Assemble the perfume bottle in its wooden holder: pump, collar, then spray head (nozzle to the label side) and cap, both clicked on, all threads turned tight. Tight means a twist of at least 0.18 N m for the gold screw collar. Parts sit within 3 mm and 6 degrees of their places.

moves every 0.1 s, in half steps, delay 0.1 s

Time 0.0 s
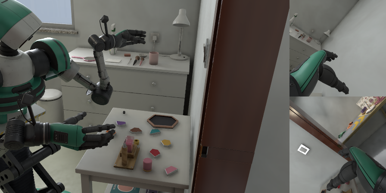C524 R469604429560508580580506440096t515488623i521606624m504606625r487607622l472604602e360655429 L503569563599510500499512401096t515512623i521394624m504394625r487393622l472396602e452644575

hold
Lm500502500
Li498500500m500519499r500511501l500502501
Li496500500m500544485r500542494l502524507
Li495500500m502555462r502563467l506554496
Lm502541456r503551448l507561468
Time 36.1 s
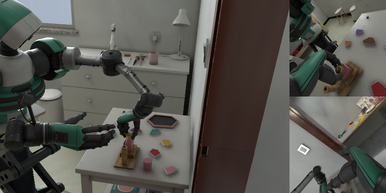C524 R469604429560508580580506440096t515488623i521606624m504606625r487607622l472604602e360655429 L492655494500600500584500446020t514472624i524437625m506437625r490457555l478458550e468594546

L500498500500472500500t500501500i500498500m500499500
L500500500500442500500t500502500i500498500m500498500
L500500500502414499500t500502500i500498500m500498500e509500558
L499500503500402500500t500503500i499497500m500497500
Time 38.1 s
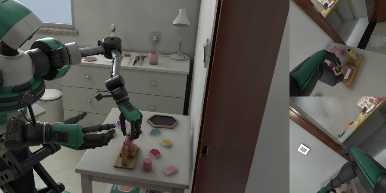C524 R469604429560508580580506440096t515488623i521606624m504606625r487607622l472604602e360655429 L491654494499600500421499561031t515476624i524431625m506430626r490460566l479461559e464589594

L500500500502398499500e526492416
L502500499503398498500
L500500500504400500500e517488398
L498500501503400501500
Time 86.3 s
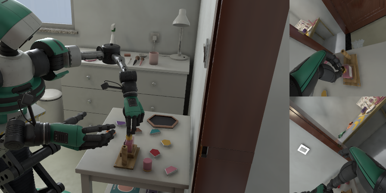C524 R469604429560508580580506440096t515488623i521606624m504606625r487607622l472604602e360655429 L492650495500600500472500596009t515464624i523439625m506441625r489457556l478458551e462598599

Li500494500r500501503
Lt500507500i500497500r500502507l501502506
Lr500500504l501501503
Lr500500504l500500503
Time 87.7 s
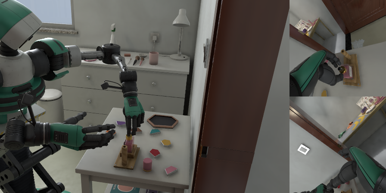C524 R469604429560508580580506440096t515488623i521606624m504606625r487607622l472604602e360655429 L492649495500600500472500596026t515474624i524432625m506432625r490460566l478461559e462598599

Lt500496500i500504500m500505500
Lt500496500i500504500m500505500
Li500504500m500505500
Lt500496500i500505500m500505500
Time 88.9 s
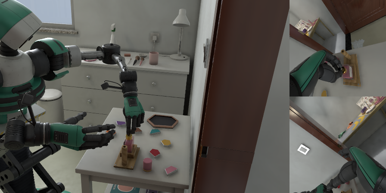C524 R469604429560508580580506440096t515488623i521606624m504606625r487607622l472604602e360655429 L492649495500600500472500596005t515464624i524443625m506445625r490460564l479461558e462598599

Lr500500497l501500498
Li499505498l500500498
Lr500500497l500500498
hold
Lr500499497l500499498
L500502500500508500500
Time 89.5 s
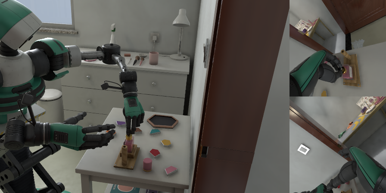C524 R469604429560508580580506440096t515488623i521606624m504606625r487607622l472604602e360655429 L492650495500600500472500596005t515463624i524443625m507445625r490460560l479461554e462598599

L500502500500524500500
L500502500500528500500t501492498r500499498l500499498
Lt500491497i499506498m499504498
Lt500489497m499504498r500499499
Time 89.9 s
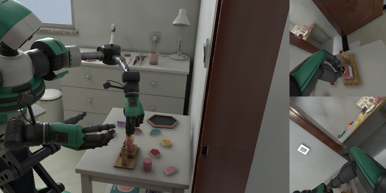C524 R469604429560508580580506440096t515488623i521606624m504606625r487607622l472604602e360655429 L492650495500600500484500599004t516464624i524443625m507446625r490459557l478459552e462599598

Lt500488496i499507498r500498499
hold
Lt500495498i499503499m500502499r500499500
Lt500501500i499500500m501500500r500501500
Lt500501500i500499500m500499500
Lt500502500i500498500m500498500r500501500
Lt500502500i500497500m500498500
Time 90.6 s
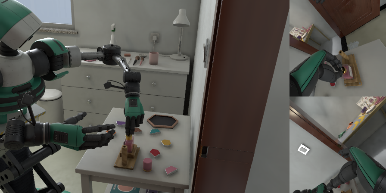C524 R469604429560508580580506440096t515488623i521606624m504606625r487607622l472604602e360655429 L492650494500600500486500599006t515465624i524442626m506445625r490458556l478459551e462599598

Lt500503500i500497500m500497500
Lt500508500i500492500m500488500r500500503l501502502
L498498501r500501503l501502505
Lm500492501r500501507l500501504
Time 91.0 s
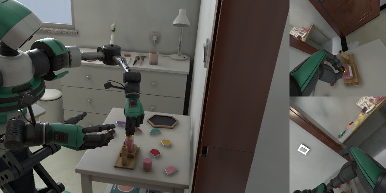C524 R469604429560508580580506440096t515488623i521606624m504606625r487607622l472604602e360655429 L492650495500600500486500599014t515468624i524438626m506440624r490458557l478459551e462599598

Ll500500503
Ll500500502
L500498500r500500502
Lr500500502l500500502
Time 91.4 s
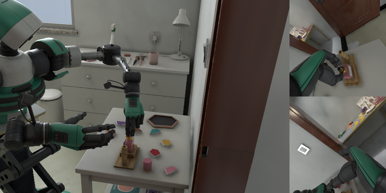C524 R469604429560508580580506440096t515488623i521606624m504606625r487607622l472604602e360655429 L492650495500600500486500599026t515474624i524433626m506432625r490459564l478461557e462599598

L500498500
Lr500500502l500500502
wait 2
Lt500506501i500494500m500494500l501500501
Lt500510501i500490500m500490500
hold
Lt500505500
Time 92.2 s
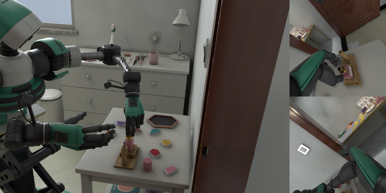C524 R469604429560508580580506440096t515488623i521606624m504606625r487607622l472604602e360655429 L492650495500600500486500599036t515478625i524428626m506427626r490459566l479461559e462599598

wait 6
L500498500
hold
L500494500
L500488500
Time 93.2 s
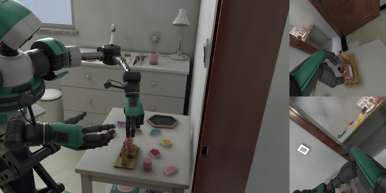C524 R469604429560508580580506440096t515488623i521606624m504606625r487607622l472604602e360655429 L492650495500600500486500599046t515483625i524423626m506422625r490459566l479461559e462599598

L498480501
L498472501
L511468487
L533470461e521488457
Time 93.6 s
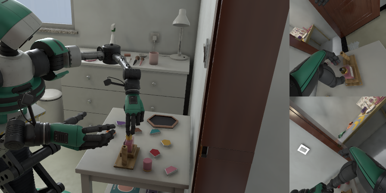C524 R469604429560508580580506440096t515488623i521606624m504606625r487607622l472604602e360655429 L492646495500600500486500599046t515483625i524423626m506422625r490459566l479461559e462598598

L550480439e530488430
L560490426500502500500
L558514427
L552538435
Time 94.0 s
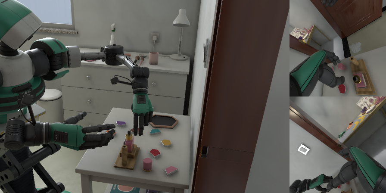C524 R469604429560508580580506440096t515488623i521606624m504606625r487607622l472604602e360655429 L501641483499600500486500599046t515483625i524423626m506422625r490459566l479461559e468596585

L541564449
L531582462
L519572477e500526469
L508536490
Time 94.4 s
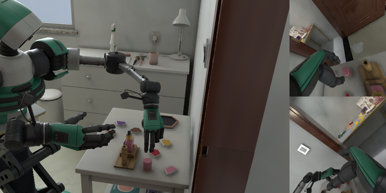C524 R469604429560508580580506440096t515488623i521606624m504606625r487607622l472604602e360655429 L511654471499600500487499599046t515483625i524423626m506422625r490459566l479461559e470602569

L502508499
hold
hold
L498522501
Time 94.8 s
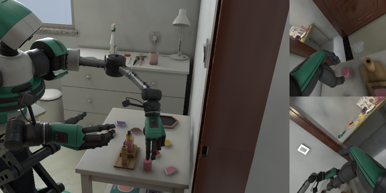C524 R469604429560508580580506440096t515488623i521606624m504606625r487607622l472604602e360655429 L512658470500600500487500599046t515483625i524423626m506422625r490459566l479461559e470604567

L498542501
L498544501
L498534501
L497526502
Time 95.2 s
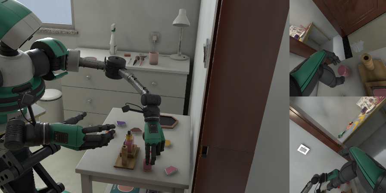C524 R469604429560508580580506440096t515488623i521606624m504606625r487607622l472604602e360655429 L512665470500600500487500599046t515483625i524423626m506422625r490459566l479461559e470607567

L497520502
hold
L500502500
hold
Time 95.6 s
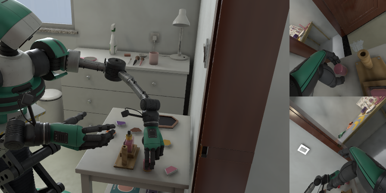C524 R469604429560508580580506440096t515488623i521606624m504606625r487607622l472604602e360655429 L511669470500600500487500599046t515483625i524423626m506422625r490459566l479461559e470609567

hold
Lt500495500i500503500m500503500
Lt500493500i500506500m500505500
L498500501m500505500
Lt500495500i500506500m500505500
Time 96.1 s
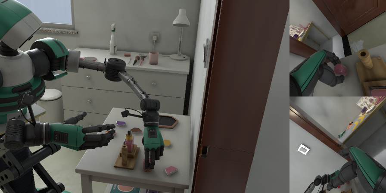C524 R469604429560508580580506440096t515488623i521606624m504606625r487607622l472604602e360655429 L511670470500600500487500599037t515478625i524427626m506426625r490459566l479461559e470609567

Lt500495500i500506500m500505500
Li499506500m500505500
Lt500501500i499500500m500503500
Lt501488497i499506498m500505498r500500499l500500499
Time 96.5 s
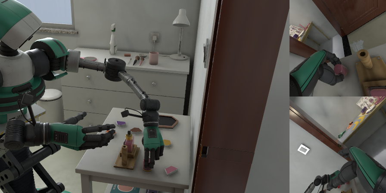C524 R469604429560508580580506440096t515488623i521606624m504606625r487607622l472604602e360655429 L511670470500600500487500599031t515476625i524431626m506431626r490459566l479461559e470609567

Lt502475492i499512496m500509496r500500497l500500497
Lt503466488i498517495m500514494
Lt503468488r500500497l501500497
Lr500500497l501499498
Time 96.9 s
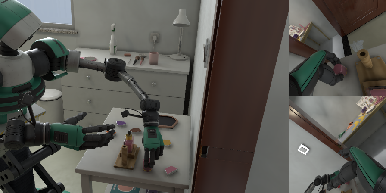C524 R469604429560508580580506440096t515488623i521606624m504606625r487607622l472604602e360655429 L511670471500600500487500599028t515474624i524432625m506431625r490459564l479461557e470609567

Ll501499498
Lm499515494r499500497l500500498
L500498500
Lr500500497l500500498
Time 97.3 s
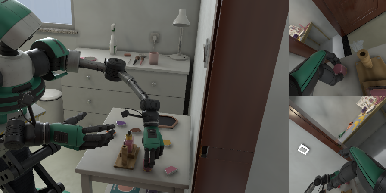C524 R469604429560508580580506440096t515488623i521606624m504606625r487607622l472604602e360655429 L511670471500600500487500599027t515474624i524431625m506431625r490460560l479460554e470609567

L500496500
L498484501
L498468501i498517495r500499498l500499499
L498448504e504474510
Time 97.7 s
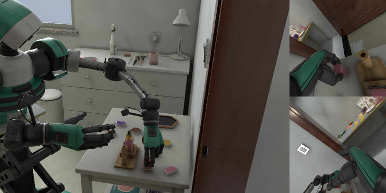C524 R469604429560508580580506440096t515488623i521606624m504606625r487607622l472604602e360655429 L511667471500600500487500599027t515473624i524431625m505431625r490460558l479460552e470608567

L494430506e502466515
L488414512r499499499l500499499e503462520
L485404518e499460529
L481404526e498462532
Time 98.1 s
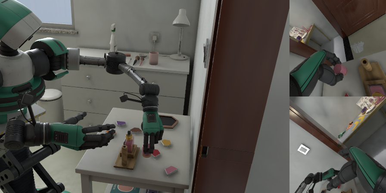C524 R469604429560508580580506440096t515488623i521606624m504606625r487607622l472604602e360655429 L509651472500600500486500599027t515473624i525431625m505431625r490458557l478458551e470602571

L473412533r500499499
L457442552
L444472569
L436490579
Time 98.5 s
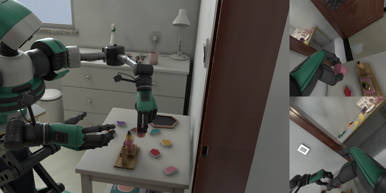C524 R469604429560508580580506440096t515488623i521606624m504606625r487607622l472604602e360655429 L502636482500600500486500599027t515473624i525431625m505431625r490458556l478458551e469595581

L438498575
L461502547
L486502516
hold
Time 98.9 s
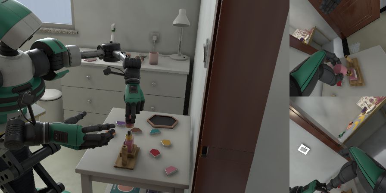C524 R469603429560508580580506440096t515488623i521606624m504606625r487607622l472604602e360655429 L492635494500600499486501599027t515473624i525431625m505431625r490457556l478458551e463595598

hold
hold
hold
L498520501e498498504
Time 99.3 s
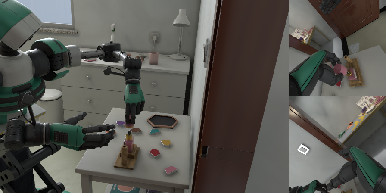C524 R469604429560508580580506440096t515488623i521606624m504606625r487607622l472604602e360655429 L492635494500600500486500599027t515473624i525431625m505431625r490457556l478458551e463596598

L498540501
L498542501
L500534500
L500522500
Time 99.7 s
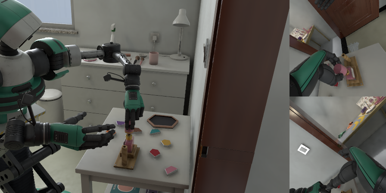C524 R469604429560508580580506440096t515488623i521606624m504606625r487607622l472604602e360655429 L491643494500600500487500599027t515473624i525431625m505431625r490457556l478458551e463596598

L498518501
L498516501
L500514500
L500510500
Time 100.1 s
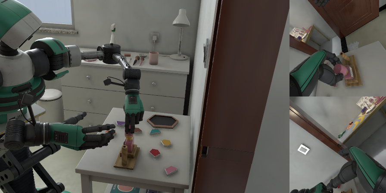C524 R469604429560508580580506440096t515488623i521606624m504606625r487607622l472604602e360655429 L491647494500600500486500599027t515473624i525431625m505431625r490457556l478458551e462598598

hold
Lt504470489i497518495r500499500
hold
hold
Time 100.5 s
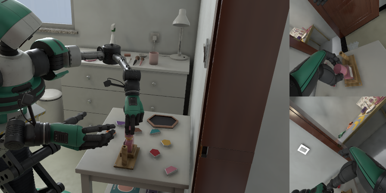C524 R469604429560508580580506440096t515488623i521606624m504606625r487607622l472604602e360655429 L492648494500600500486500599027t515474624i525432626m505431625r490457556l478458551e462598598

L500504500
L500508500
L500512500
L500512500
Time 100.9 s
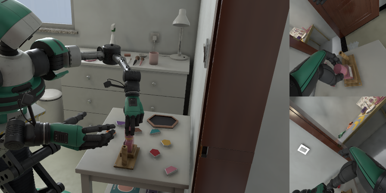C524 R469604429560508580580506440096t515488623i521606624m504606625r487607622l472604602e360655429 L492649494500600500486500599027t515474624i525432626m505431625r490457556l478458551e462599598

L500512500
L500512500
L500514500
L500518500
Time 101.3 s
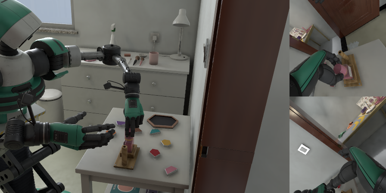C524 R468603429560508580580506440096t515488623i521606624m504606625r487607622l472604602e360655429 L492651494500600499486501599027t515474624i525432626m505432625r490457556l478458551e462599598

L501524502
L501526502m501513496
hold
hold
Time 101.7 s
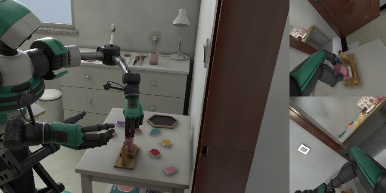C524 R468603429560508580580506440096t515488623i521606624m504606625r487607622l472604602e360655429 L492651494500600499486501599027t515474624i525433625m506432624r490457556l478458551e462600598

hold
L499510503
L499498503
L500490500i497516495m499514495
L498484501
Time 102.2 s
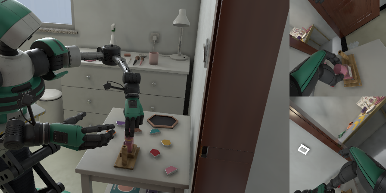C524 R469604429560508580580506440096t515488623i521606624m504606625r487607622l472604602e360655429 L492651494500600500486500599027t515474624i525432626m507432625r490457556l478458551e462600598

L498484501
hold
hold
hold
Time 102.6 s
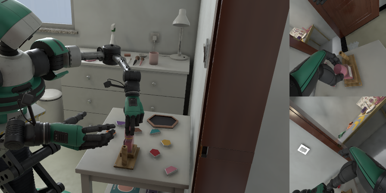C524 R469603429560508580580506440096t515488623i521606624m504606625r487607622l472604602e360655429 L492649494500600500486500599028t515474624i524432626m506432625r490457556l478458551e462599598

L500506500
L498514501
L498512501
hold
